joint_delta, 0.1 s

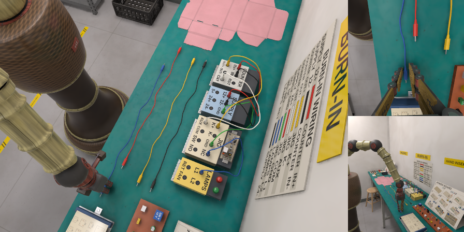R joints 54 59 19 75 -4 25 54, 402 -531 20, -1 -3 -100, 97 -25 0, 19. Torso joints 406. Base. Camera 711 -587 895, -8 38 -92, 99 11 -5

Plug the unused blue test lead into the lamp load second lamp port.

R500503501499498498502481 B500500500
